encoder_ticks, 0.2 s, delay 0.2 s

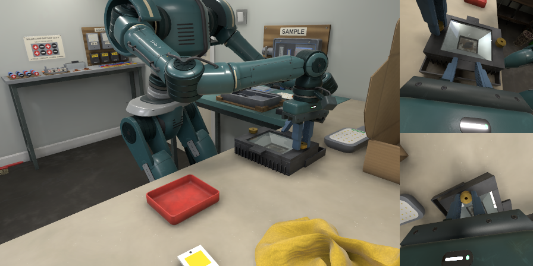R joints 66 19 -69 74 -116 96 76, 534 -98 65, 0 -1 -100, -44 -90 1, 24. L joints 42 20 -45 75 -87 76 -74, 475 2 51, -19 -80 -57, -97 23 0, 39. Torso joints 396. Base. Camera 727 -794 375, -56 74 -37, 80 59 -3
2796,2265,1266,2892,729,3135,2911,24,2521,2279,1533,2899,1060,2918,1208,39,396,0,0,2048

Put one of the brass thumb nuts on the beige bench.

2833,2274,1205,2889,778,3100,2340,1,2521,2278,1533,2898,1060,2918,1208,0,396,0,0,2048
